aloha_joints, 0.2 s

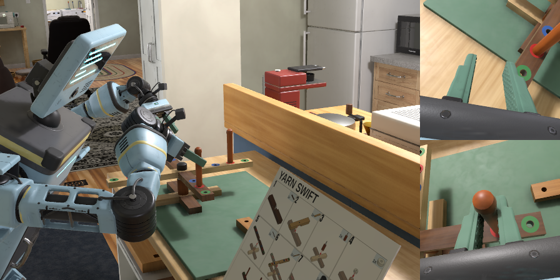R joints 113 7 -65 112 -140 96 62, 522 83 186, 72 35 -61, 44 -90 0, 17. L joints 146 113 -91 116 -60 73 -35, 386 483 165, 58 -49 -65, -64 -77 0, 33. Torso joints 346. Base. Camera 664 -1414 682, -7 96 -28, 100 6 -3
[2.547, 1.967, -1.585, 2.016, -1.053, 1.272, -0.610, 0.30, 1.970, 0.123, -1.133, 1.949, -2.449, 1.671, 1.086, 0.15, 0.346, 0.000, 0.000, 0.000]

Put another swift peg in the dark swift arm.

[2.547, 1.967, -1.585, 2.016, -1.053, 1.272, -0.610, 0.30, 1.963, 0.126, -1.140, 1.953, -2.456, 1.666, 1.088, 0.00, 0.346, 0.000, 0.000, 0.000]
